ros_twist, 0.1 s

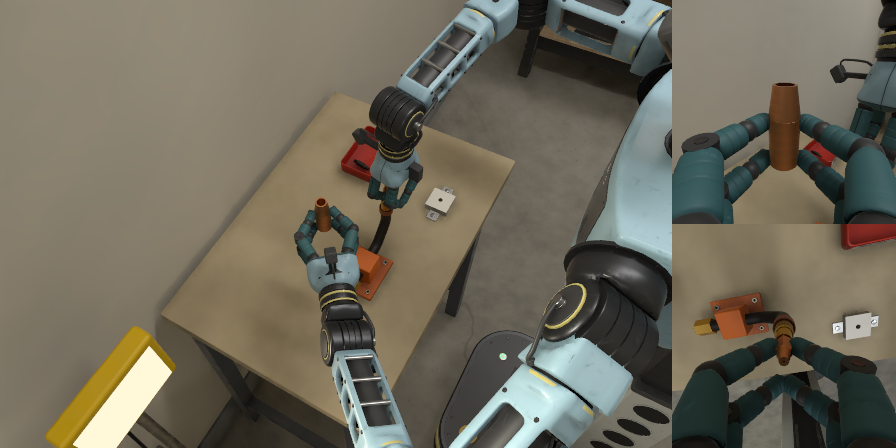R 438 -3 981, 0 0 -100, -18 -98 0, 6, tips 18 -11 129, 19 11 130, -19 5 128, -19 -5 128. L 500 141 1048, 64 -77 0, -77 -64 0, 19, tips 18 18 130, 19 -17 130, -19 -18 130, -19 18 130. Base. Camera 162 584 1904, 31 -44 -84, -86 -50 -6

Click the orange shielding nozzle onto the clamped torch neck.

right_twist: {linear: {x: 0.028, y: 0.031, z: -0.005}, angular: {x: -0.02, y: 0.02, z: -2.16}}
right_gripper: {position: 0.000}
right_thumb: {thumb_x: 0.000, thumb_y: 0.000, thumb_z: 0.000}
right_index: {index_x: 0.000, index_y: 0.000, index_z: 0.000}
right_middle: {middle_x: 0.000, middle_y: 0.000, middle_z: 0.000}
right_ring: {ring_x: 0.000, ring_y: 0.000, ring_z: 0.000}
left_twist: {linear: {x: 0.000, y: 0.000, z: 0.000}, angular: {x: 0.00, y: 0.00, z: 0.00}}
left_gripper: {position: 0.004}
left_thumb: {thumb_x: 0.000, thumb_y: 0.000, thumb_z: 0.000}
left_index: {index_x: 0.000, index_y: 0.000, index_z: 0.000}
left_middle: {middle_x: 0.000, middle_y: 0.000, middle_z: 0.000}
left_ring: {ring_x: 0.000, ring_y: 0.000, ring_z: 0.000}
cmd_vel: {linear: {x: 0.000, y: 0.000}, angular: {z: 0.00}}
